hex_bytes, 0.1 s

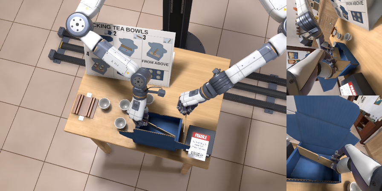R -64 1373 363, 24 96 -17, -49 -3 -87, 0, tips 15 40 124, 23 53 125, 6 53 125, -10 43 56, -22 42 51. L 113 1305 384, -10 87 -47, 98 0 -22, 0, tips 14 -40 124, 23 -53 126, 6 -53 125, -10 -43 56, -22 -42 51. Base. Camera 1478, -5 94 33, 100 5 0

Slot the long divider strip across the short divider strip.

7E27FD85D800800800FFF8008008008008008008008008008008008008008008007B972687787880B88CFFF800800800800800800800800800800800800800800800800800800
